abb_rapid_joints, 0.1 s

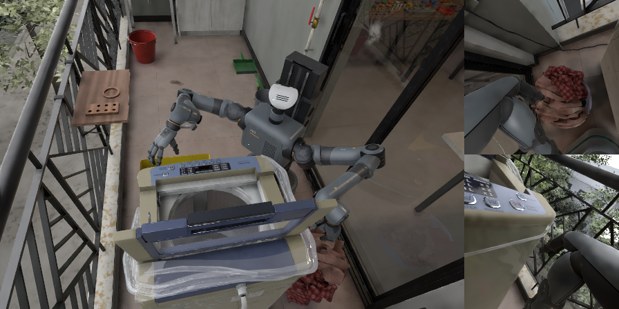R joints 47 81 -15 127 72 -82 58, 559 -234 795, 17 15 -97, 98 -4 17, 96, tips 17 -13 122, 29 102 125, 6 107 124, -18 107 121. L joints 61 132 -53 125 119 -100 94, 325 450 702, -28 -51 -81, -2 -84 54, 90, tips 17 8 123, 28 -97 126, 6 -101 125, -17 -101 121. Torso joints 225. Base. Camera 999 416 1770, -52 -36 -77, -65 76 9
T_ROB_R: MoveAbsJ [47.1,81.0,-14.8,126.5,72.0,-81.6,58.3], vmax, fine, tool0;
T_ROB_R: g_MoveTo 96.0;
T_ROB_R: Set_thumb [17.1,-13.1,121.7];
T_ROB_R: Set_index [28.6,102.0,124.8];
T_ROB_R: Set_middle [5.6,107.2,124.4];
T_ROB_R: Set_ring [-18.0,107.1,121.1];
T_ROB_L: MoveAbsJ [60.9,132.2,-53.5,125.2,119.3,-100.0,93.6], vmax, fine, tool0;
T_ROB_L: g_MoveTo 90.3;
T_ROB_L: Set_thumb [16.7,7.8,123.4];
T_ROB_L: Set_index [28.1,-96.8,126.3];
T_ROB_L: Set_middle [5.6,-101.2,124.8];
T_ROB_L: Set_ring [-17.4,-100.8,121.0];
Set_torso [224.9];
Set_base [0.0,0.0,0.0];

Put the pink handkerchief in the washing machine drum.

T_ROB_R: MoveAbsJ [40.3,82.0,-15.4,126.2,69.8,-78.6,56.4], vmax, fine, tool0;
T_ROB_R: Set_thumb [17.1,-13.4,122.2];
T_ROB_R: Set_index [28.9,106.0,123.2];
T_ROB_R: Set_middle [5.6,106.7,124.7];
T_ROB_R: Set_ring [-18.4,107.3,121.0];
T_ROB_L: g_MoveTo 90.4;
T_ROB_L: Set_thumb [16.8,7.9,123.7];
T_ROB_L: Set_index [28.7,-100.9,124.5];
T_ROB_L: Set_middle [5.6,-100.8,125.0];
T_ROB_L: Set_ring [-17.6,-100.6,120.9];
